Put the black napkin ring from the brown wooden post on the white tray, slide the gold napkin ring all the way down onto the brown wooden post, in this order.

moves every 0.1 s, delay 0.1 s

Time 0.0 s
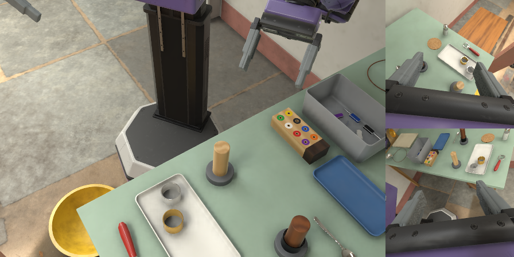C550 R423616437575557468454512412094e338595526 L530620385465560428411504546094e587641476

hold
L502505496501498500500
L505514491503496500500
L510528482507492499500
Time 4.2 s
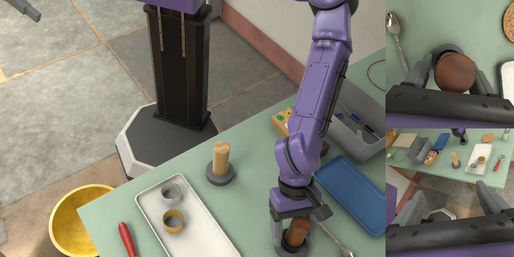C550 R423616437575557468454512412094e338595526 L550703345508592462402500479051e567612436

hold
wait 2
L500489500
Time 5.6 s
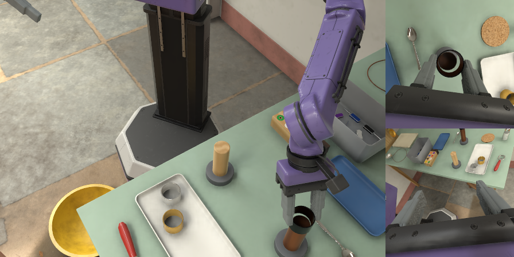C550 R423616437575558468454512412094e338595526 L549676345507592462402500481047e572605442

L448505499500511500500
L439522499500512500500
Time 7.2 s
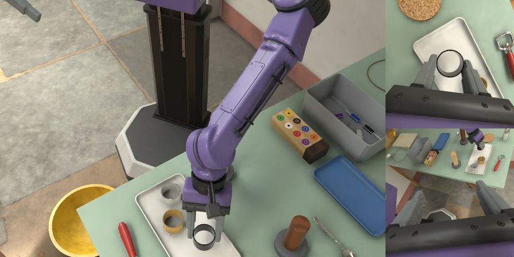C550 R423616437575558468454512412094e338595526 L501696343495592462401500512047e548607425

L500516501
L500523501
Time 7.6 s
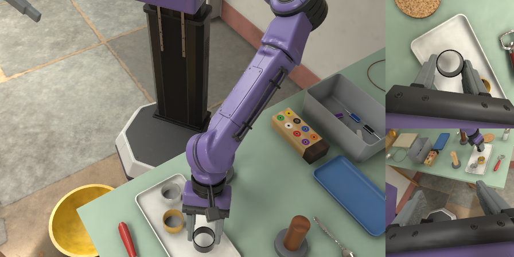C550 R423616437575558468454512412094e338595526 L501701344495592462401500512047e547609424

L500517500
L500511500
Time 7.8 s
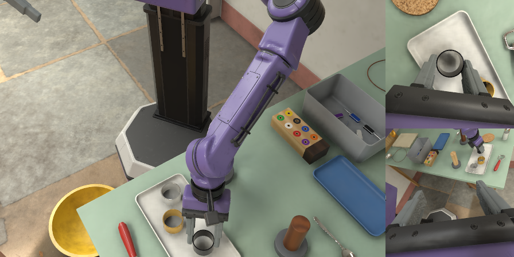C550 R423616437575558468454512412094e338595526 L501704344495592462401500512047e546611424

L500507500500500500515
hold
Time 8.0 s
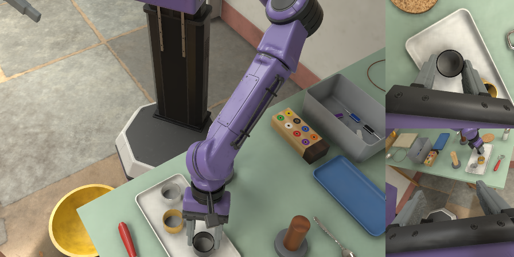C550 R423616437575558468454512412094e338595526 L501706343495592462401500512047e545612423

hold
hold
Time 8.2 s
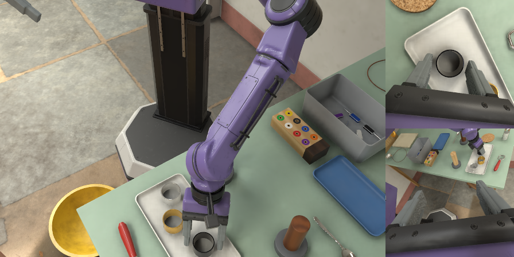C550 R423616437575558468454512412094e338595526 L501707343495592462401500512062e545612423

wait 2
L500488501
L498476503500501500500
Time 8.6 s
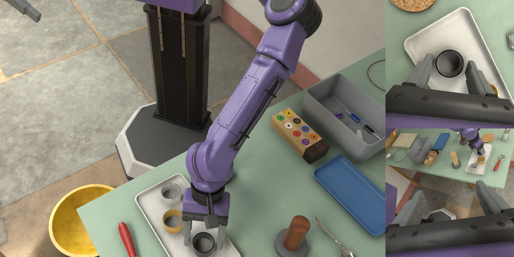C550 R423616437575557468454512412094e338595526 L501707343495592462401500512062e545613423

L490463511500504500500
L479460522500507500500
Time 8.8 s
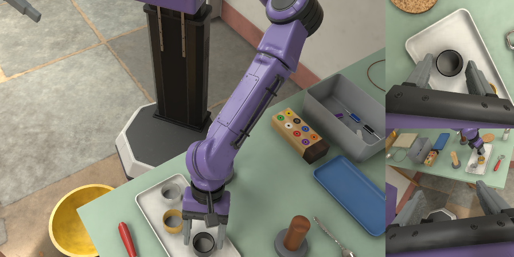C550 R423616437575558468454512412094e338595526 L501704344495592462401500513062e546611424

L466468534500509500500
L458481541500509500504
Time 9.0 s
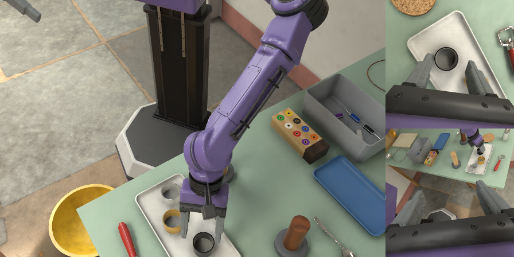C550 R423616437575557468454512412094e338595526 L500700345495592462401500514062e548608425

L460497539500508500500
L468507531501507500500
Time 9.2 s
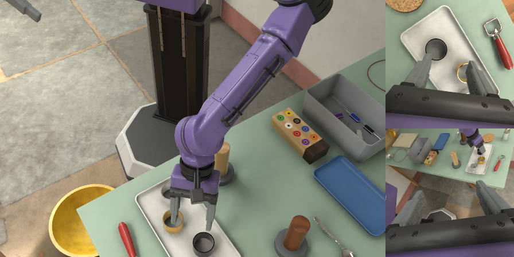C550 R423616437575557468454512412094e338595526 L493694352492592462402500520066e549604426

L480509520
L489506511
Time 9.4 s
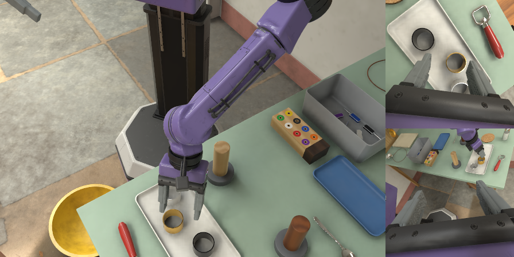C550 R423616437575557468454512412094e338595526 L487695357491592462403500524066e548603426

hold
hold
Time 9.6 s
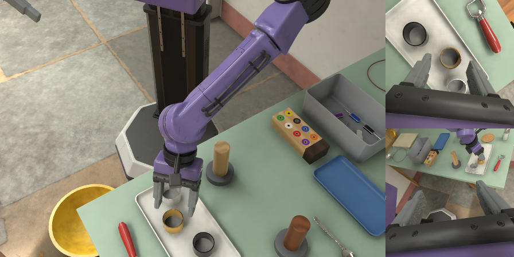C550 R423616437575557468454512412094e338595526 L485696359490592463403500526066e547603425

hold
hold
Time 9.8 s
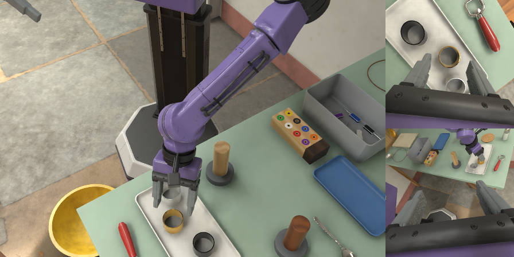C550 R423616437575558468454512412094e338595526 L484696360490592463403500526066e547603425

L500508498
L499515495
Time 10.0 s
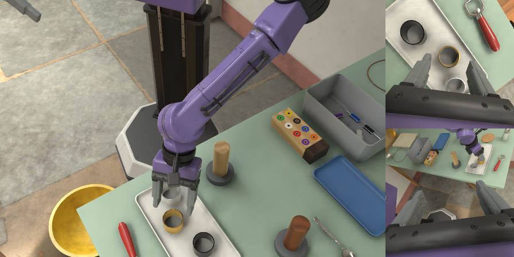C550 R423616437575557468454512412094e338595526 L484696360490592463403500526066e547604425

L499522494
L498525493
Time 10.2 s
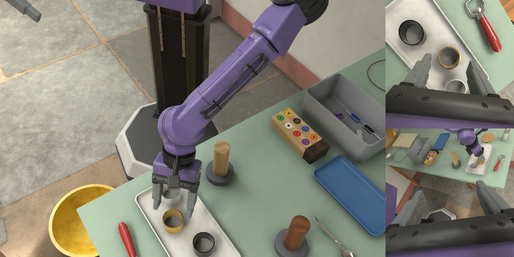C550 R423616437575558468454512412094e338595526 L484699359490592463403500526066e546604425

L499523495
L499518497
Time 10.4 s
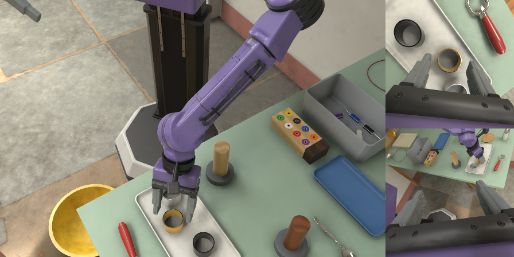C550 R423616437575558468454512412094e338595526 L484702358490592463403500526066e544606424

L500512499
L500507500
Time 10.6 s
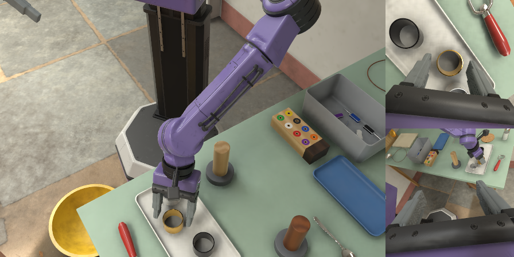C550 R423616437575558468454512412094e338595526 L484705357490592463403500526066e543608423

hold
hold
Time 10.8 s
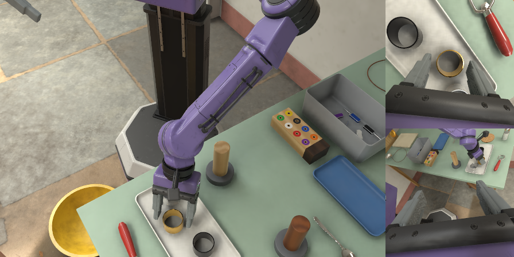C550 R423616437575558468454512412094e338595526 L484706357490592463403500526066e543609423

hold
L500500500500500500473
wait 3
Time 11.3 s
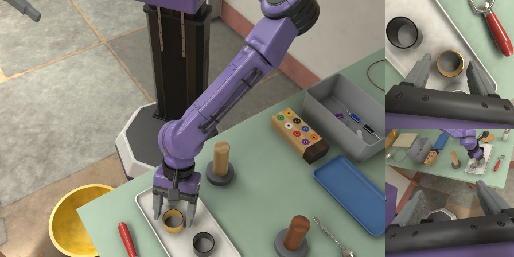C550 R423616437575557468454512412094e338595526 L484707357490592463403500526066e543609423

hold
hold
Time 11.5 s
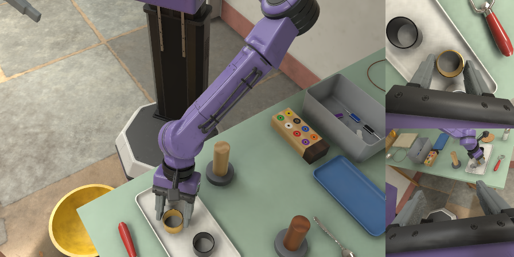C550 R423616437575557468454512412094e338595526 L484707357490592463403500526047e543609423

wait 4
L500487500
L502474500
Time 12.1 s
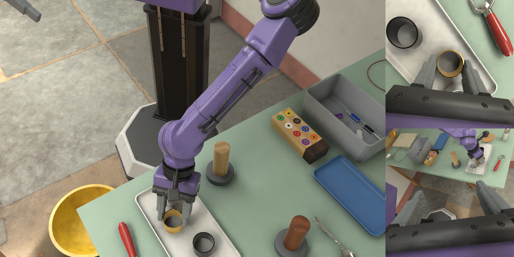C550 R423616437575557468454512412094e338595526 L484707357490592463403500526047e543609423

L511458498500498500500
L523450496500495500500
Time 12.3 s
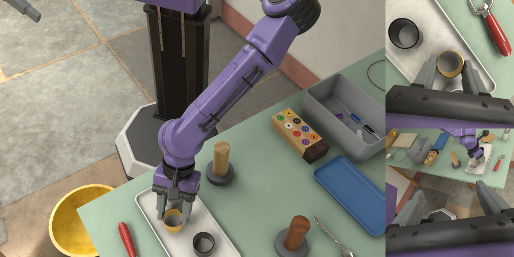C550 R423616437575558468454512412094e338595526 L484704357490592463403500526047e543608423

L537446493500492500500
L547446491500490500500
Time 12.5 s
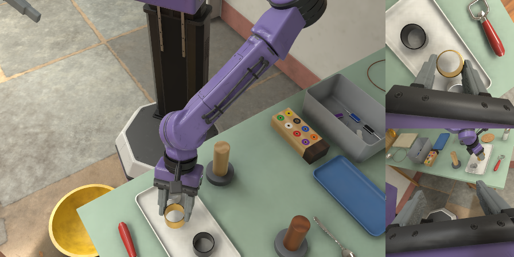C550 R423616437575557468454512412094e338595526 L486697357490592463403500525047e547605425

L554447489500489500500
L558449488500488500500
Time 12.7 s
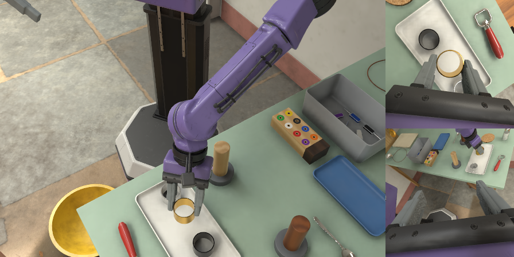C550 R423616437575557468454512412094e338595526 L492689356492592462402500520047e552601428

L563455488501487500500
L566461487501487500500
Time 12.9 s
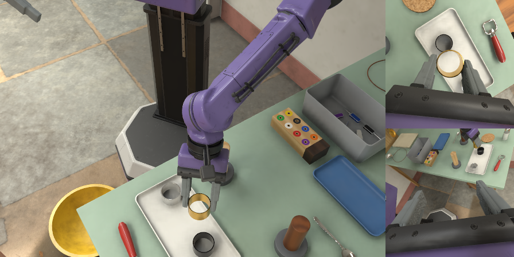C550 R423616437575557468454512412094e338595526 L501681354494592461401500514047e558599432

L571470486501487499500
L574478485500487499500
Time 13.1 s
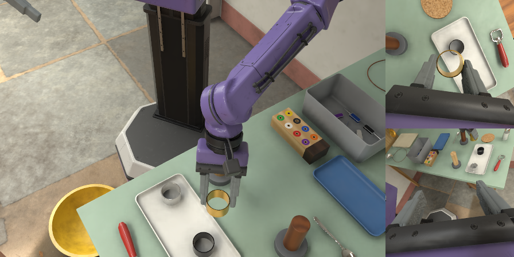C550 R423616437575557468454512412094e338595526 L511674352496592461400499508047e563599436

L577487485500488499500
L577494485500488500500
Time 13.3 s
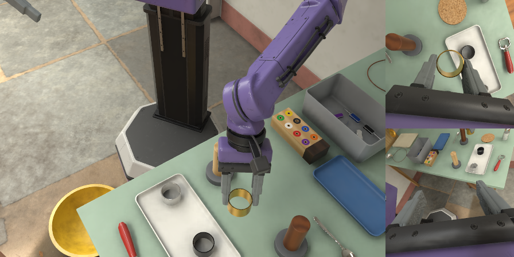C550 R423616437575557468454512412094e338595526 L521670350499592462400500501047e567599439

L572500486500488500500
L563505488500488500500
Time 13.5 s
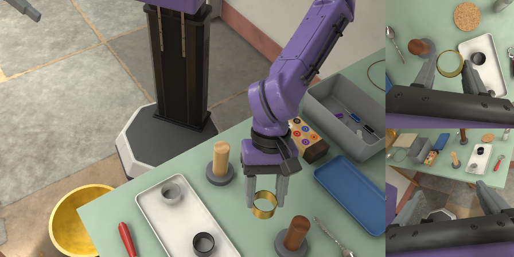C550 R423616437575557468454512412094e338595526 L533669348502592462400500495047e570601442

L545512492500489499500
L527518495500490499500
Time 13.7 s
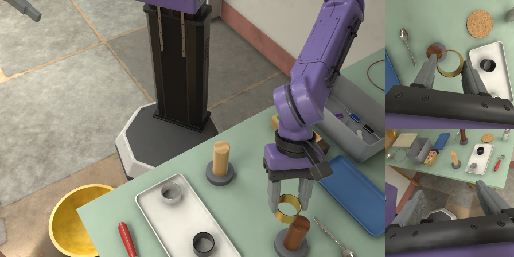C550 R423616437575557468454512412094e338595526 L543669346503592462401499489047e572603443

L512516498500493499500
hold
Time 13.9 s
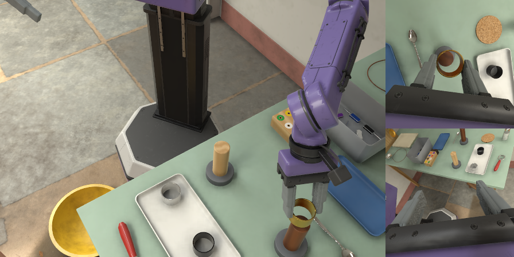C550 R423616437575558468454512412094e338595526 L549671345506592462401499483047e573603443

L501504500
hold
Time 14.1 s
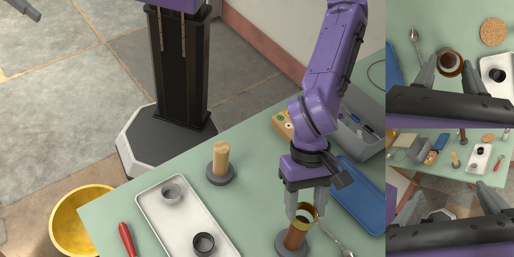C550 R423616437575558468454512412094e338595526 L550674345508592463402500480047e572604443

hold
hold
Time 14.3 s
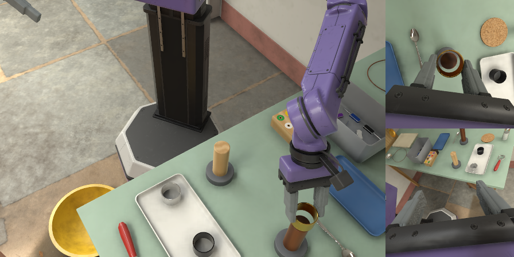C550 R423616437575558468454512412094e338595526 L550674345508592463402500480047e572604443

L500505500
L500511500
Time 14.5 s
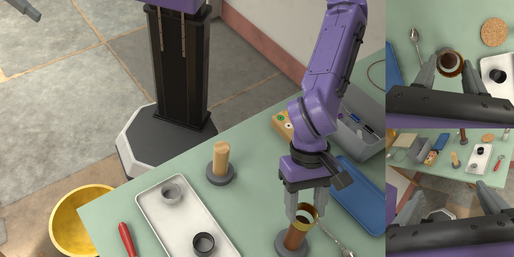C550 R423616437575558468454512412094e338595526 L550674345508592463402500480047e572604443

L500516500
L500519500
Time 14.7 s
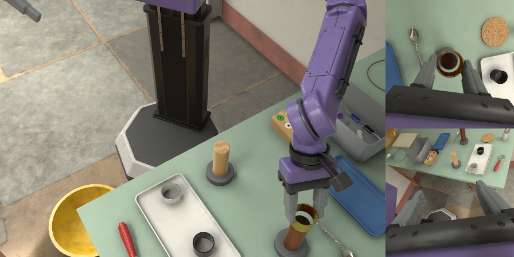C550 R423616437575558468454512412094e338595526 L550676345508592463402500480047e572604442

L499523500
L499528501
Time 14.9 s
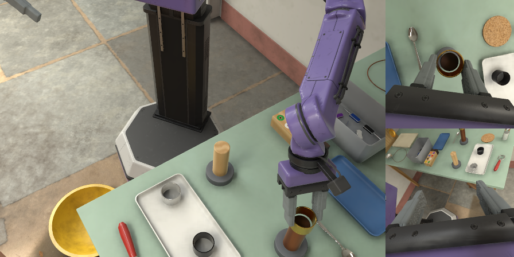C550 R423616437575558468454512412094e338595526 L550679345508592463402500480047e572605442

L499534500
L500539500
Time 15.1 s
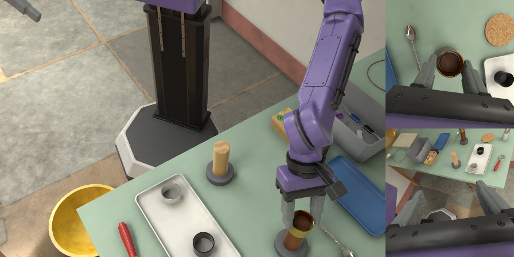C550 R423616437575558468454512412094e338595526 L550683345508592463402500480047e571605441

L500541500
L500540501
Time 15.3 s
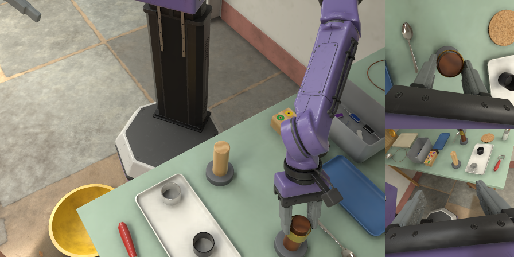C550 R423616437575558468454512412094e338595526 L550689345508592463402500480047e570607440

L500534501
L500527501
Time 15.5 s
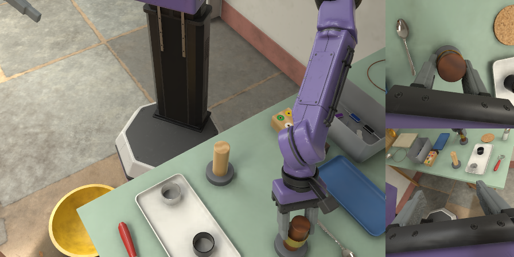C550 R423616437575558468454512412094e338595526 L550696345508592463402500480047e568608438

L500521500
L500516500
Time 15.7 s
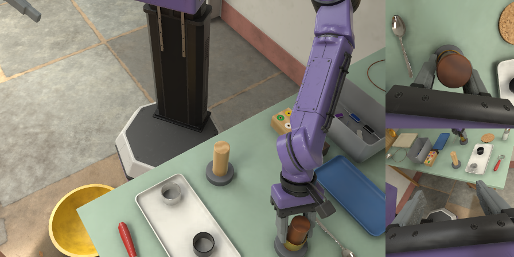C550 R423616437575558468454512412094e338595526 L550700345508592463402500480047e567610437

L500510500
hold
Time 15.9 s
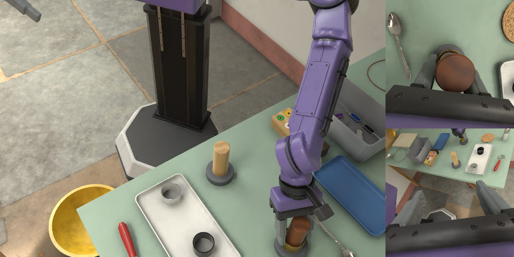C550 R423616437575558468454512412094e338595526 L550702344508592463402500480047e566611436

hold
hold
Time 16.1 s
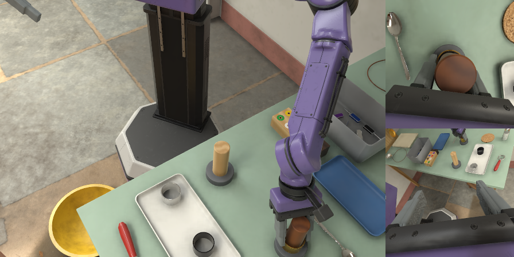C550 R423616437575557468454512412094e338595526 L550703344508592462402500480047e566611436

hold
L500500500
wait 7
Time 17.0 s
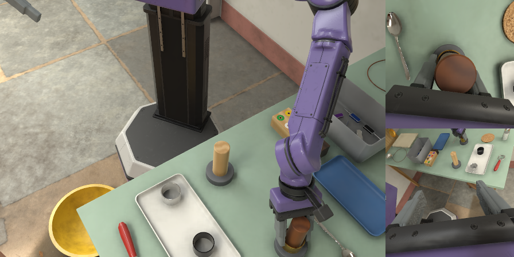C550 R423616437575557468454512412094e338595526 L550703344508592462402500480047e566611436

L500500500500500500519
hold
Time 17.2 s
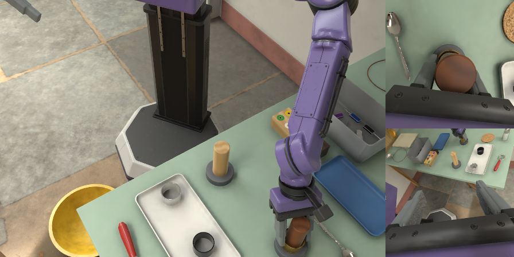C550 R423616437575557468454512412094e338595526 L550703344508592462402500480053e566611436

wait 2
L500498501
L500490502
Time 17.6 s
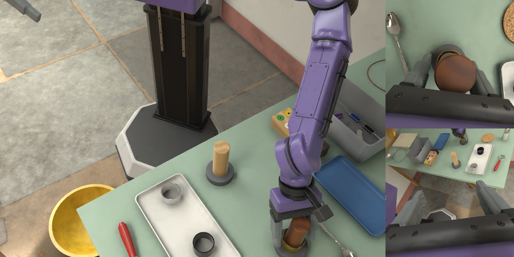C550 R423616437575558468454512412094e338595526 L550703344508592462402500480066e566611436

L499480505500500500504
L498468509
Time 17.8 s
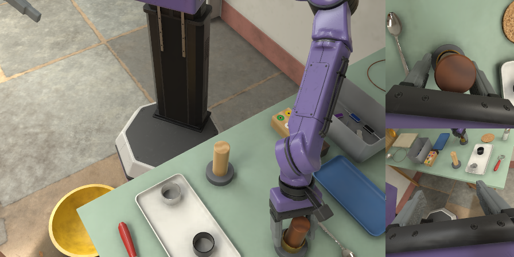C550 R423616437575558468454512412094e338595526 L550702345508592462402500480066e566611436

L497459513500500500510
L497450518
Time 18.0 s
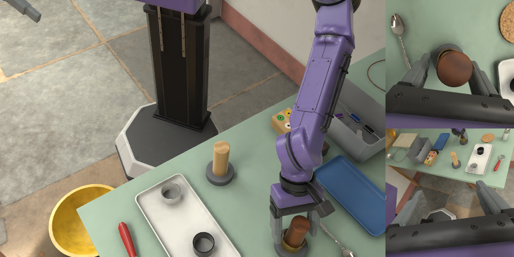C550 R423616437575558468454512412094e338595526 L550698346508592462402500480070e568609438

L496445522500499500509
L495442525
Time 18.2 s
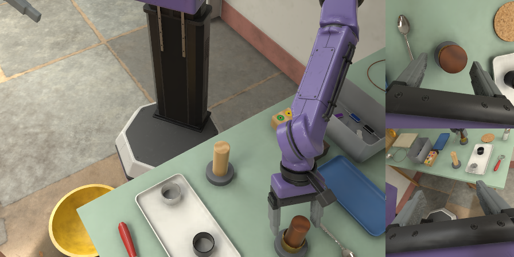C550 R423616437575557468454512412094e338595526 L549691348508592462402500480080e572608441

L494444525500500500505
L495451522
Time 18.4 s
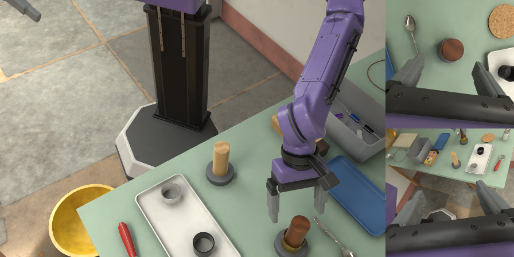C550 R423616437575557468454512412094e338595526 L549683351508592462402500480089e576608446

L496461518
L498475512501500500500
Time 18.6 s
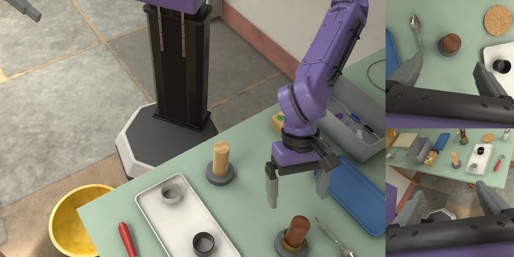C550 R423616437575557468454512412094e338595526 L548674355508592462402500480094e580609451

hold
hold
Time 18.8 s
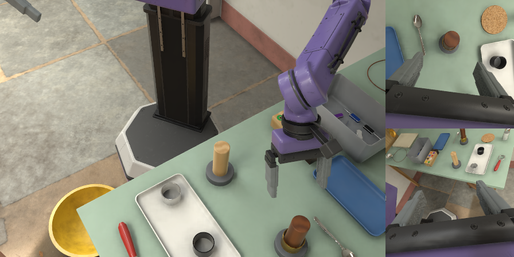C550 R423616437575557468454512412094e338595526 L547669357508592462402500480094e581611453

hold
hold
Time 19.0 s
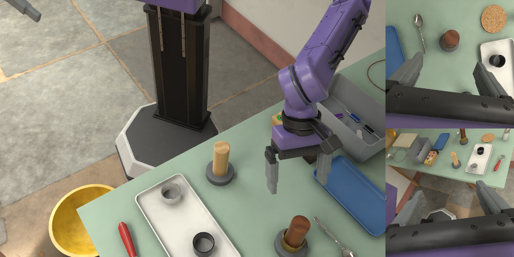C550 R423616437575557468454512412094e338595526 L547668358508592462402500480094e582611453

hold
L500500500
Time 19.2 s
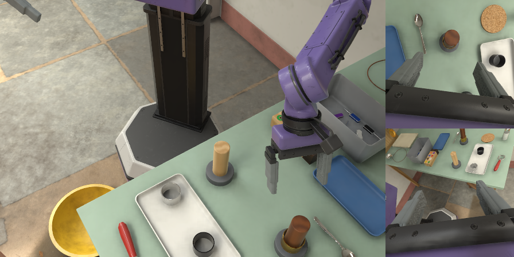C550 R423616437575558468454512412094e338595526 L547668358508592462402500480094e581611453

hold
hold
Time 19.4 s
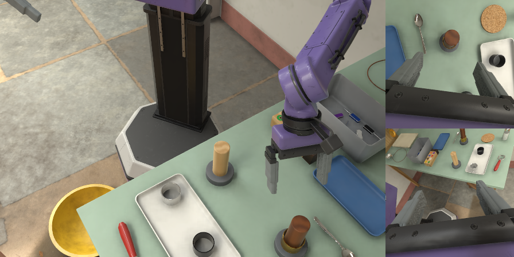C550 R423616437575558468454512412094e338595526 L547668358508592462402500480094e581611453

hold
hold
